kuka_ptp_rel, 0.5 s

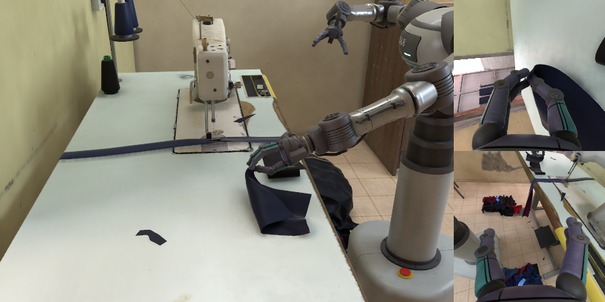R joints 123 101 59 129 -46 -48 17, 269 -194 896, 34 83 -44, 93 -24 26, 83, tips 0 -50 96, 8 49 97, -8 49 97. L joints 79 43 76 33 -4 -6 -79, 569 413 813, 93 9 -34, -35 4 -94, 0, tips 0 3 97, 8 -5 98, -8 -3 97. Torso joints 198. Camera 668 1215 1232, -5 -90 -43, -100 6 -1

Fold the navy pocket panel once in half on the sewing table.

L: PTP_REL {A1 -5.91, A2 -7.19, A3 13.85, A4 -11.49, A5 -0.77, A6 -4.24, A7 -10.30}
